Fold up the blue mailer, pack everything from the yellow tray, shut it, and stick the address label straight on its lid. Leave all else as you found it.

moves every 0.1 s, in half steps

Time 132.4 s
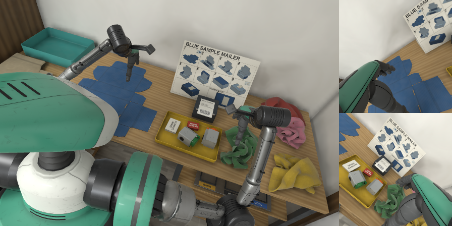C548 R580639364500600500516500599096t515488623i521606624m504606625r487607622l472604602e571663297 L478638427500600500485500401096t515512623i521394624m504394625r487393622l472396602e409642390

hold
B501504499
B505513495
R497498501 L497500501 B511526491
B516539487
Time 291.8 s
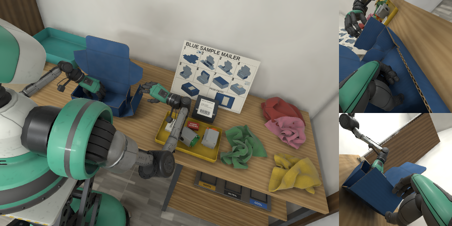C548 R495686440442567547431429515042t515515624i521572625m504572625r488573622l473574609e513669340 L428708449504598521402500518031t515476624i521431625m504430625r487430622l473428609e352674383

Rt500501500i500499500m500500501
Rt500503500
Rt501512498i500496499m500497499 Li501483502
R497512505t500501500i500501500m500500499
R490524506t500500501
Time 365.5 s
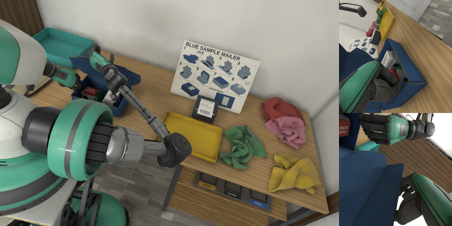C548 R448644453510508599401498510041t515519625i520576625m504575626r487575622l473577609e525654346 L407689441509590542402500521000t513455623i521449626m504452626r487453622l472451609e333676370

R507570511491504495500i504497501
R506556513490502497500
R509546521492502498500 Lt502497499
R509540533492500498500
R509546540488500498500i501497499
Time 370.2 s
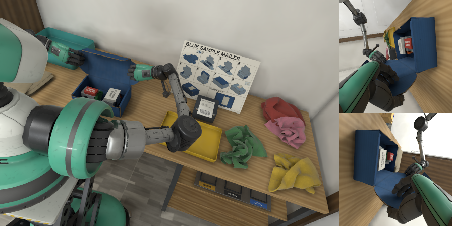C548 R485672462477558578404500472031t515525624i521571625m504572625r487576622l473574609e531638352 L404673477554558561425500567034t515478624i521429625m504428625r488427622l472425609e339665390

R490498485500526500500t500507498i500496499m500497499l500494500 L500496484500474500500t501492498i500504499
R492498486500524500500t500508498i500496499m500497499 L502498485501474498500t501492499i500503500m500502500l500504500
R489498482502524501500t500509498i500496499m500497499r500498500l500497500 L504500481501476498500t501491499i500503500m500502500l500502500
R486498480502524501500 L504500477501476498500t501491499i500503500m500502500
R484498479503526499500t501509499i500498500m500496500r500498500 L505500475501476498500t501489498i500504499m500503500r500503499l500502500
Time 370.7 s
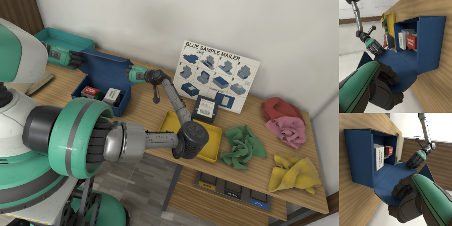C548 R483671458495557582400500493022t515530623i521565624m504569624r487574622l472568609e535635343 L404672473540557572413500549024t516472623i521435625m504431625r488426622l472432609e335671381

R481498480503526499500t501510498i500497500m500497500r500498500e514470480 L508500474501474498500t501488497i500505499m500504499l500503500
R477500480503526499500t501510497i500496499m500496499r500498500 L511500472503474499500t500488497i500505499m500504499l500503500e504526456
R473500478504522500500t501511497i500495499m500496499r500498500l500499500 L516502468504476498500t500489497i500504499m500505499r500502500e507526456
R466500476506514501500m500496499r500498500l500499500 L521502464504486498500i500503499m500505499l501503499e505522459
R464502475506506501500t500506498m500498500r500498500 L525504461505494499500t501495499i500501500m500502500
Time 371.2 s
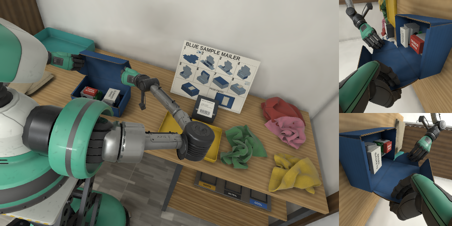C548 R478672453511554583401500513007t516539621i521559623m504563624r487571622l473567609e537630340 L406672466526555580405501530008t516462622i521441623m504437624r488430621l473435609e335677371

R458506476507498500500t498488503i500506502m500502501r500495500l500501500 L527508460508502498500t500498500i500500501r500501500l500501500
R457510478510492499500t498489503i500505502m500502501r500497500l500500499 L531512462509508496500t499509503i500493503m500497502r500502500l499497500
R456514480513488498500t499491503r500496500l499500500 L533516463509514496500t499511503i500494502r500505500
R462516483512486500500m500500501l500499500 L528518468511514497500t500509502r500504500l500498500
R475512491507492500500 L518514480508508498500
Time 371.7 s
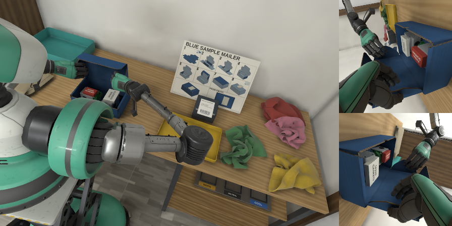C548 R467674447505547588400500506026t513523625i521564625m504565625r487566622l472567609e537633338 L413675457532547582407500537025t513475625i521436625m504435625r488435621l472433609e335680363

Rt502505499 L507506492504504498500t502499500
R497502501t502507499 Lt502497500
Rt503507499l500501500 Lt503495499
R500500500500498500500t503507499 Lt503494499
R500500500t503507498 Lt502493499
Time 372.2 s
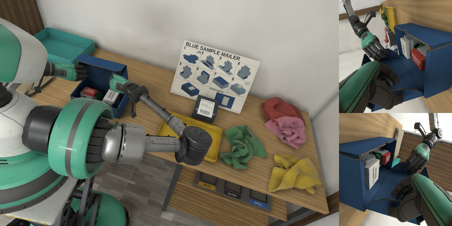C548 R466674447504546589400500505023t514526625i521564625m504564625r487565622l473567609e537633338 L414676456534545582408500538025t515475625i521436625m504435625r488435621l473433609e335680362

Rt502507498 Lt502493499
Rt502507498 Lt502493499
hold
Rt501506499 Lt501494499
hold
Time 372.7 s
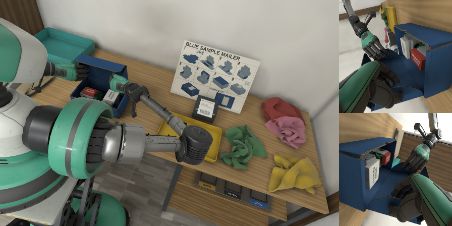C548 R466675447504545589400500504020t516529624i521564625m504564625r487565622l473567609e537633339 L414676456534545582408500538021t516471625i521436625m504435625r488435621l473433609e335680362

Rt500502500i500499500m500498500r500498500l500498500 L500498500t500497499i500502500m500502500r500501500l500502500
R509496501504504500500t500499500i500496500m500495500r500495500l500495500 L493496508503500499500t500499500i500505500m500505500r500504500l500505500
R519494504507508500500t500499500m500495500r500495500 L486492517506500497500i500505500m500505500
R518496501507508500500t500499500i500496500m500495500r500495500l500495500 L487494515506500497500t500499500i500506500m500505500r500504500l500505500
Ri500496500m500495500r500495500l500495500 Li500506500m500505500r500504500l500505500
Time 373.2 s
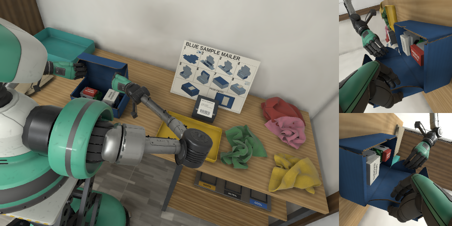C548 R469674447507542590400500508018t515527624i521560625m504559625r487560622l473562609e537635336 L412675459535542584408501538016t515471625i521441626m504441625r488439621l473439609e334680363

R501500498503502499500i500496500m500495500r500495500l500495500 L500502500503500499500i500506500m500505500r500504500l500505500
R498502499503500499500i500496500m500495500r500495500l500495500 L502504497503500499500i500506500m500506500r500504500l500505500
R499510502507500500500i500495500m500495500r500495500l500495500 L503510499505500499500i500505500m500506500r500504500l500505500
R501516505509500501500i500495500r500496500l500496500 L502518504509500496500t501489497i500504498m500501499r500508500l500505500
R502524508512500500500t500504500m500499500r500497500l500497500 L502526508510500494500t503475492i499509495m501503497
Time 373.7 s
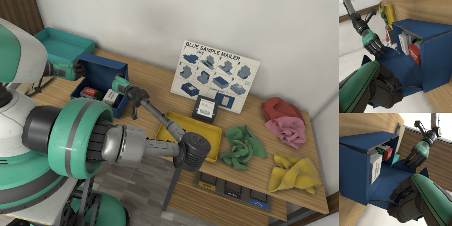C548 R469676447508538592400500508011t515526625i521553625m504551626r487552622l473554609e536638335 L412676459536538585408500538006t514470624i521450625m504449625r488447622l473447609e334680361

R503528511512502500500t501512497i500497498m500498498r500496500l500496500 L504528509509500496500t505465485i499514492m501505496l500502500
R504532509512502500500t503525493i499492496m500495497 L504532509509500496500t506467484i499516491m500506496
R505534512512500500500t504535485i499486492m500492495 L504538514511500497500t506469484i500520489m500508496r501506497l500502500
R504536516510500499500t505532484i499486492m500492495r501494497 L504542516509500496500i501521489r501507497l501502499
R505538519510502499500t505532484i499483492m501490495r502492496l501498499 L503544518508500498500
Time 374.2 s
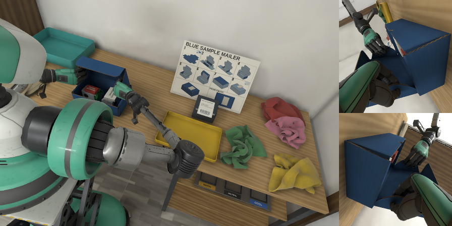C548 R470682450508528596400500508000t514537622i519549623m503549624r487549622l473551610e532647334 L413683461537528589408500539000t513462622i520450624m504450623r488450621l473449609e336681358

R503528515l501497499 L503534515504500498500t507469484m501507497r501505497l500502499
R504518509r502493497l500498499
Rt506532484m502491496r501495497 L500510507t508468484i498519490l499501500
Rl499499500
R502506504
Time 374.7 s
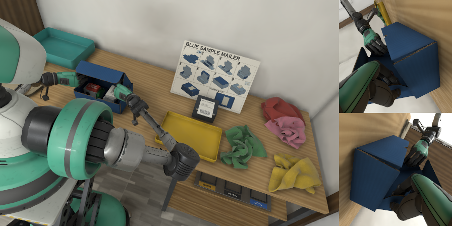C548 R470685451508525597400501508000t514536623i521548624m507548624r488548621l473550609e530651333 L413686463537525589408500539000t513462623i521451624m504450623r488450621l472449609e337682357

hold
R498502503 L503502502
R495498501t507533484m497491495r501496498l500498499 L505498499i499520489r501504498l500502500
R492500502 L508500498e508504498
R489502503 L508502498
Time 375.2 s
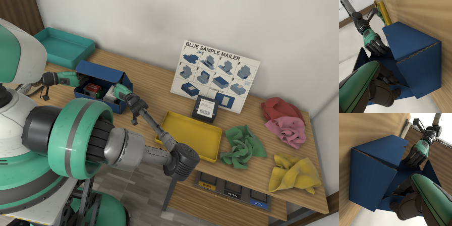C548 R469685451509525596400501509000t514536623i521549624m505548624r488548621l473550609e530651333 L414685462537525589408500538000t513462623i520450624m504450623r488450621l472450609e337682357

R493506500 L506508497
R495510497i498482490r500498499 L505512496
R498516496 L500518496t508468484r500502499l499501500
R497516498 L500518496
R497516498 L499520497
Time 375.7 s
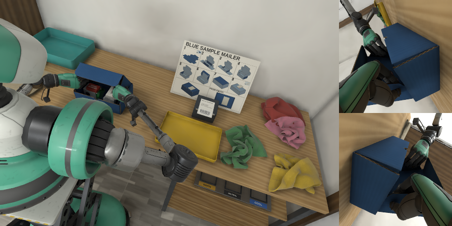C548 R468687451509525596400500509000t514537623i520550625m503548624r488547621l473549609e529653333 L415687461537525589408500538000t514462623i520450625m504451623r488451620l472451609e338683356

R497516498 L502520497i499522488
R498514499
Rt506531484i499480489r500499500
Lt508469484m500506497r500501500l501501499
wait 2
Lt504482493i499513494m501503498
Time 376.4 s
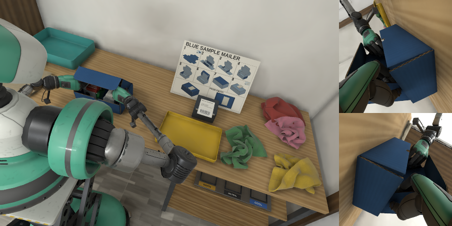C548 R468688450509525596400500509000t515537623i520550625m502548624r487547621l473548608e528654332 L415689461537525589408500538000t514462623i521450625m504451623r488451621l472451609e338683355

Lt500498500i500501500m501500500r500500499
Lt500501500i500499500m500499500r500499500l500499500
Lt500501500i500499500m500499500r500498500l500498500
Lt501501499i500498499m500498500r500497500l500497500
Ri499479488m503491495 Lt501501499i500497500m500497500r500497500l500496500
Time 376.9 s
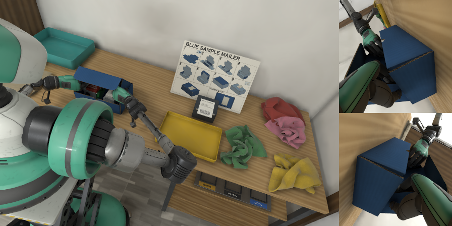C548 R468688450509525596400500509000t514537623i520550625m502548624r487547621l473548608e528654332 L415690461537526589408500539003t513466623i520448625m504449623r488449620l472450609e338683355

Lt501507500i500489500m500489501r500491500l499490501
Lt502509501i500488501m500488502r500491500l499487501
Lt502508501i501491500r500490501
Lt502505501m500495501r500492501l500493500
L494498487500502500500t500500501r500495501l501495500
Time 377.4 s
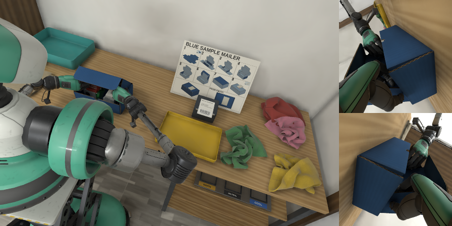C548 R468688451509525596400500509000t515537623i521550625m504548624r487547621l473548608e528654332 L415690461537526589408500539026t515477624i521435625m504436625r488436621l471435610e338683355

L482494455500506500500t500496500
L471492426499508502500t500495500
Rr500500501 L468490415497510501500
L457486430495508501500
L435476460490506506500e449476468
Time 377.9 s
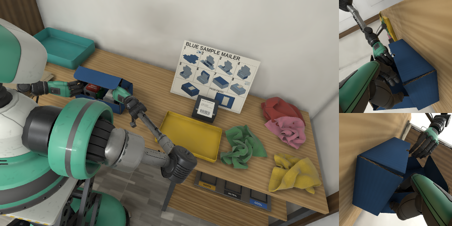C548 R468688451509525596400500509000t515537623i521550625m504548624r487548622l473548608e528654332 L408688444543528586410500544023t516472624i521435625m504435625r488434621l472432610e327680343

Rt505530485r501494497 L423466490484500507500t499503500i500497501m500497500r500497500l500497500
L430456510476490505500
L449452517472480505500t500504500i500495500m500495500r500495500l500495500
Rr501497498 L475452516473474503500t500505500i500495500m500495500r500494500l500495500
L495454513476470502500t500503500m500497500r500497500l500497500
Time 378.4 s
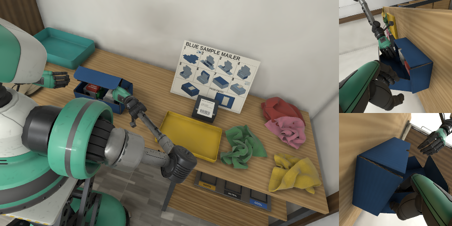C548 R468688451509525596400500509000t515537623i521550624m504548624r487546621l473548608e528654332 L394678445532546583406504535032t515477624i521430626m504429625r488429621l472427610e318675345

L507456511477468500500t500507500i500493500m500493500r500493500l500493500
Ri498478487 L510454510478466499500t500503500i500497500m500497500r500497500l500497500
L511456509476466498500t500508500i500493500m500493500r500493500l500493500e540518539
L510454510476468498500t500503500i500498500m500498500r500498500l500498500e547518547
L512456511478468499500t500507500i500493500m500493500r500493500l500494499
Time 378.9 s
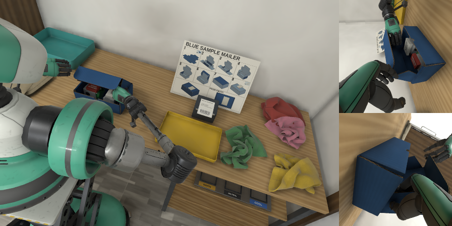C548 R468688451509525596400500509000t515537623i521550624m504548624r487547621l473548608e528654332 L395667447510562578401509505048t515485625i521422626m504422626r488421621l472419610e325678354

L512458511478468499500t500502500i500498500m500498500r500498500l500498499
L515460511478468499500t500507500i500493500m500493500r500493500l500493500
L516460512478468499500t500503500i500497500m500497500r500497500l500498500
L521464512475468499500t500507500i500493500m500493500r500493500l500494499
L526468510475468499500t500503500i500497500m500497500r500497500l500497499
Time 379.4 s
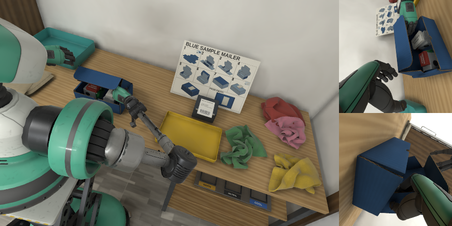C548 R468688451509525596400500509000t515537623i521549624m504548624r487547621l473548608e528654332 L398658450490577564403508476062t515492625i521414626m504414626r488414622l472412609e337677371

L531474511475468499500t500508500i500493500m500493500r500493500l501496499
Rr501498499 L536478509475470499500t500504500i500496500m500496500r500496500l501498499
L543484509475472499500t500508500i500492500m500492500r500492500l500494498
L553490507475472499500t500507500i500493500m500493500r500493500l499493497e555464557
L563498506473472498500e541456558
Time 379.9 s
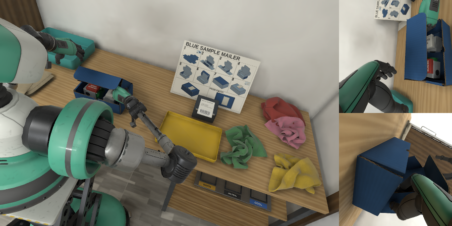C548 R468688451509525596400500509000t515537623i521549624m504548624r488547621l473548608e528654332 L407653451476588540414500450084t515502625i522403626m504404626r487403622l472403606e353670388

L568504507473472498500l500498499e534450557
L569508508473472498500e535448552
L572508507474472497500e538446547
L570510506472472496500e541446542
Rt504530485i498477486m501490494r500498499 L565522507474474497500e533454531
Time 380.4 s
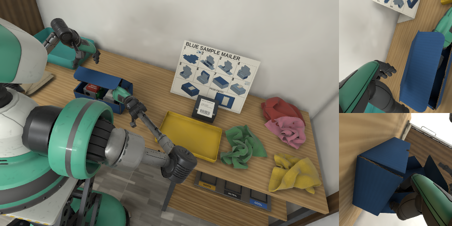C548 R468688451509525596400500509000t515537623i521549624m504548624r488547621l473548608e528654332 L425655451471595512429486431088t515504625i522402626m504402626r487401622l473403606e363657401

L554548506479478497500e517468519
L536554505486486497500e502484508
Rm498492496 L515536502494494499500e496498502
hold
L499500502501500498500
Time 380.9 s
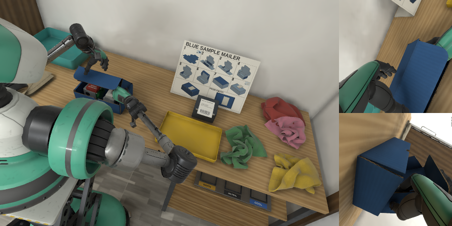C548 R468688451509525596400500509000t515537623i520549624m506548624r487547621l473548608e528654332 L433664451471596498437479426088t515504625i522402626m504402626r487401622l473403606e365652403

Rt505531485m499491495
hold
Rm501490494r501498500
L500502500495500504500t500499500i499501500m500499500r500502500l499500500
L502502501487500511500t500492501i499503500m500502499e510472515
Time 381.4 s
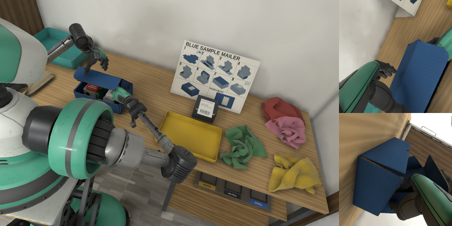C548 R468689451509525596400500509000t514537623i520549624m504548624r488547622l472548608e528654332 L433664451470595497437478426087t515504625i521402626m504402626r487402622l472403606e365652403

L502502504483500513500t500499500i500500499m500501500l500501500e509460521
L501504503490500510500t501500500i500499500r500502500
Rt502518493i499487493m501494497r500499499 L502504501495500504500t501487501i500507501m500504500e499484509
Rt500502500i500499500m500499500r500499500 L501502498t500501499i500502500m500501500
Rt500499500i499501500m500501500r500501500l500501500 Lt500498500i500501500m500501500
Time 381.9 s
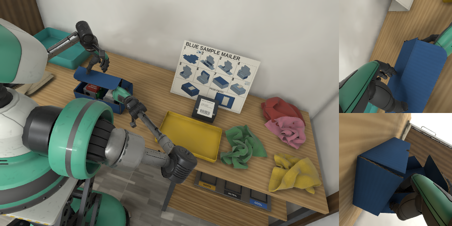C548 R468688450509525596400500509000t514536623i522550624m504548625r487547622l472548608e528654332 L433664451464593489439468428073t516495626i521408626m504405625r488405622l473408608e366646407

Rt500499500i498502500m499502500r500502500l499502500 Lt500487499i500507500m500505500
Rt501499499i500502499m500502499r500503500l500503500 Lt500499500i500500499m500501500
Rt501499499i500503500m500503500r500503500l500503500 Lt500507499i500498499
Rt501494500i500511501m500512501r501507499l500511500 Li500495499
Rt502491501i500512501m500513501r501512500l499514501
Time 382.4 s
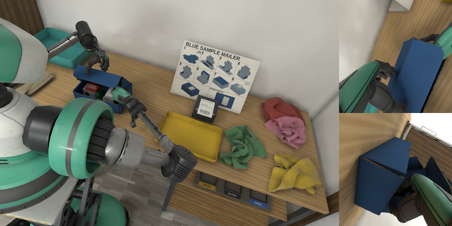C548 R468689451508526596400500509006t514531623i521553624m504552624r488550622l472552608e528654333 L433664452464593489439468428076t515497625i521407625m504406625r488405622l473408608e366646407

Rt502492501m500511501r500509500l500510501 Li501498500
Rt501498501i500505500r499509500l500508500
R497498485t500503500r499506500l501504500
R491494451500498500500t500505501m500501500 L500500500i500501500
R486492423r500502500
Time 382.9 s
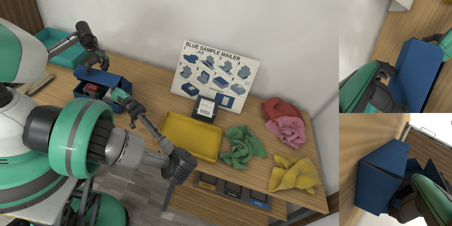C548 R467689447508526596400500508023t515527624i521565625m504565625r487565622l473568609e529654329 L433665452464593489439468428080t515501624i521404625m504406625r488405622l473408608e366646407

R485490413498496499500t500502500
R497490417496498500500 Li500501501
R518484428493498500500
R536482442490500501500 Li500502501
R547480462488500500500 Li500502500
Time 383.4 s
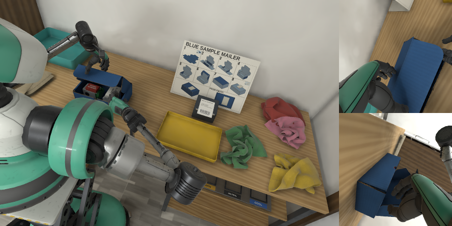C548 R468686427505531595400500506022t515529624i521565625m504565625r487566622l473568609e533645313 L433664452464593489439468428080t515501624i521404626m504406625r488405622l473408608e366646407

R552480477486500501500 Li500502500
R556480483487500499500 Li500502500
R538486490491500499500
Li500502500
R504496500
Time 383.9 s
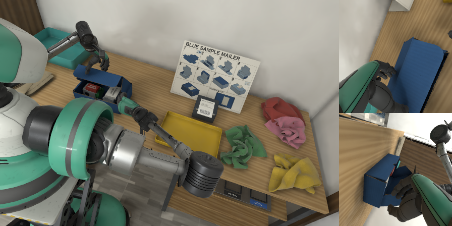C548 R478682423505539592400500505022t515529624i521565625m504565625r487566622l473568609e539627312 L433665452464593489439468428080t515501624i521405625m504406625r488405622l473407608e366646407

hold
hold
R516498496501502503500 L499500502t500496500i500505500m500504500r500504500l499500500
R533494491500504504500 L498502503500498500500t500495501i500504501m500501500r500505500
R542494487500504504500 L500502504t500482500i500510501m500505500
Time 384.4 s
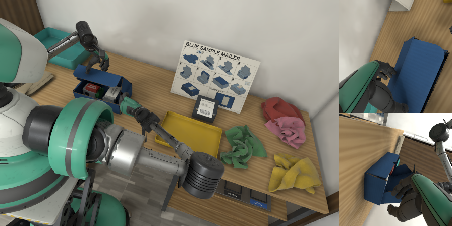C548 R481681423505539592400498507022t515529624i521565625m504565625r487566622l473568609e539625311 L433665452464593489439468427075t515498625i521407625m504408625r488408622l473409609e366646407

R541492489500504504500 L500502504501498498500t501469497i500517500m500508499e494494503
R541492489500504504500e495492469 L498502503504498498500m500508499r500501500l500499500e488494505
R537492491500508507500 L495508497509498492500t501486497i500513498m500509499r500506500l500504500e468504500
R536494493502510513500t500499500 L496516491518500485500t500496499i500509499m500508500r500508500l499504500e449514496
R533494494502512517500e486522464 L495522485522500482500t500502500i500504500m500503500r500505500l499502500e440526489
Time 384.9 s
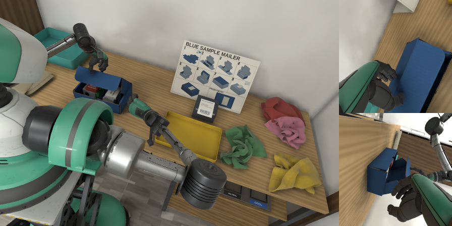C548 R490679420507539592401491511022t515528624i521565625m504565625r487566622l473568609e537623303 L433666452470595496439477424039t516475623i520422625m504420624r488415622l473414609e360646407

R534498492501512519500e482528462 L495524485523500481500t499506501i500500501m500500501r500504500l500503500
R545498489500516523500e477532452 L494524487524500479500t499515501i501491500m500493501r500497500l501499500
R558498487502520529500i500501501m500501500l500501500 L494524487527500476500t499508501i501497500m500499501r500503500l500504500
R565500487502524533500 L493530484528500475500t499510500i500495500m500497500r500498500l500499500
R564500486502524533500 L494532483530500476500t499504500i500499500m500500499r500501500l499500500
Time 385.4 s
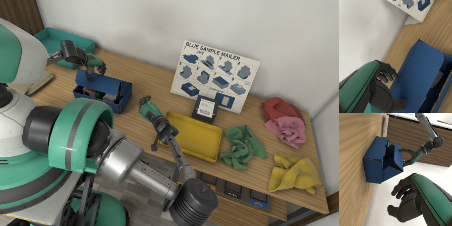C548 R503679417512540591408469526023t515528624i521566626m504566625r487566622l473568609e532630292 L432671449488598517437506422057t515489624i521418625m504418626r488417622l472416609e346655401

R565502484502524533500 L494534483530500476500m500499500l500499500
R566502485503524534500r500501500 L496532484527500476500t500498500r500503500l500503500
R568502486503524534500 L496530486524500479500t501490500i500504500m500502500r500506500l500506500
R567500488502524533500 L497526489519500483500t502489500r500505500
R567500488502524533500 L500518493513500489500t502491500
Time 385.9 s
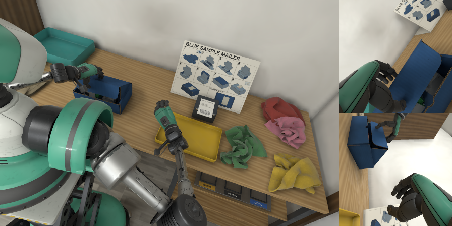C548 R520680413518543588429444542023t515528624i521566626m504566625r487567622l473568609e526636285 L431678446505592539441534427056t514489624i521417625m504419625r488422622l472420609e335664390

R566502485502524533500t500499500l500501500 Li500505500m500502500r500502500l500501500
R566502485502524533500 Lm500502500r500502500l500502500
R566500485502524533500 Lt501495500m500502500
R566500485502524533500 Lt501494500i500506500m500502500r500502500
R566502485502524533500i500501500m500501500r500501500 Lt501495500i500505500m500501500r500501500
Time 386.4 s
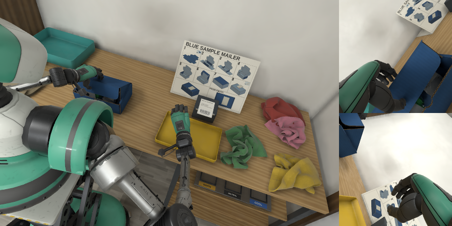C548 R537680409522548585458426553024t515527624i521566626m504566625r487567622l473569609e521640281 L432679446507591541442537428052t515487625i521418625m504421625r488424622l472422609e334664388

R568502486502524533500 Lt501497500i500504500
R567500488502524533500 Lt500498500i500503500m500499500
R565500487502524533500e492510498 Lt500499500
R565502487502524533500
R566506489502524533500 Li500502500
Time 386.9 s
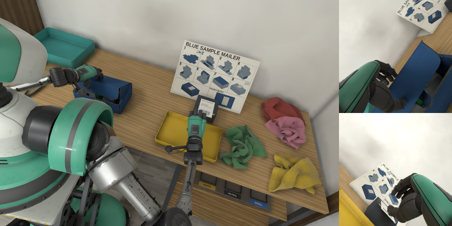C548 R554680406523554581493418557025t515527624i521567626m504567625r487568622l473569609e519643280 L432679446507591541442537428053t515487625i521418626m504421625r488425622l472422609e334664388

R567510499503524532500 Lt501499500
R561522523502518524500
R550534545500512516500 Lm500499500
R531528538 L502504501t500499500
R512512519499502502500
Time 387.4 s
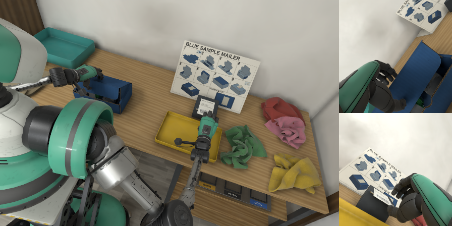C548 R568686411523557578516418555025t515527624i521567626m504567625r487568622l473569609e521649288 L432679446507591541441537428054t515488625i520418625m504420625r488425622l472422609e334664388

hold
hold
hold
R500500500
Rt500499500
Rt500495501i501506501m500503500r500499499
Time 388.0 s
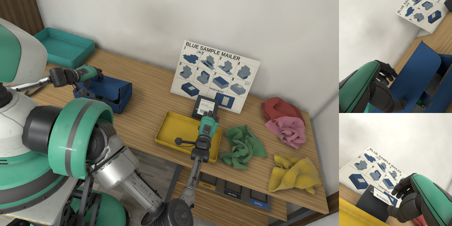C548 R568686411524558578516418555026t515526624i521567626m504567625r487568622l473569609e521650288 L432679446507591541442537428055t515489625i520418625m504420625r488425622l472422609e334664388

Rt499484502i501518502m501512502r501488493l501495499
Rt500472501i502527501m501526502r502477476l505478488
Rt500469498i502530497m502530500r502475458l507469468
Rt501477496i502520496m502526497r503487455l504479459
Rt500488497r501497474l502493468
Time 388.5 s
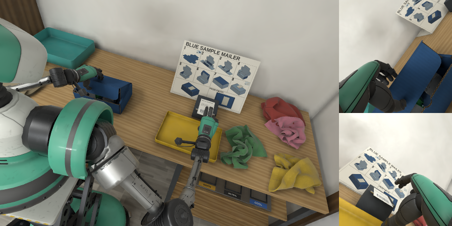C548 R568686411524558578516418555096t515491624i524604625m506603626r490540572l479538571e521650288 L432679446507591541442537428055t515489625i520418625m504420625r488425622l472422609e334664388

Rm501506499r500500492
Rr500500498l500501494
Rr499500497l500501496
Rr500500498l500500498
Rr500500499l500500499
hold
R501502503t500506501i500494501m500495500 L501506498t500499500i500501500
